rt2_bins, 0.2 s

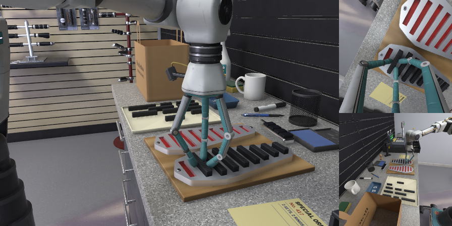R 569 -330 39, 0 1 -100, 98 19 0, 21, tips 0 -16 199, 14 10 199, -14 10 199. Base. Camera 432 -833 323, 13 94 -33, 99 -14 -1

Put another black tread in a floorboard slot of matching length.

0 129 131 136 128 128 131 211 128 126 128 129 129 128 127 128 128 128 128 128
